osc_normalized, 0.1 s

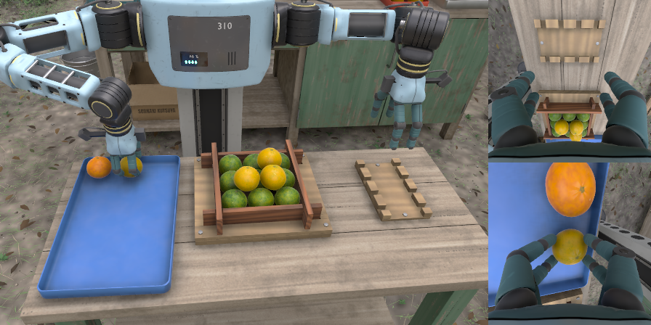R 287 -209 47, -22 0 -98, -98 0 22, 36, tips 19 -25 131, 19 27 131, -19 28 130, -19 -26 131. L 379 388 200, 0 0 -100, 100 1 0, 100, tips 19 58 131, 19 -58 131, -19 -58 131, -19 58 131. Base. Camera 1055 -17 692, -76 9 -65, 10 99 3

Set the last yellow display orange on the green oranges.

[0.001, -0.002, 0.049, 0.000, 0.000, 0.000, 0.63, 0.000, 0.000, 0.000, 0.000, 0.000, 0.000, 0.000, 0.000, 0.000, 0.000, 0.000, 0.000, 0.000, 0.000, 0.000, 0.000, 0.000, 0.000, -0.78, 0.000, 0.000, 0.000, 0.000, 0.000, 0.000, 0.000, 0.000, 0.000, 0.000, 0.000, 0.000, 0.000, 0.000, 0.000]
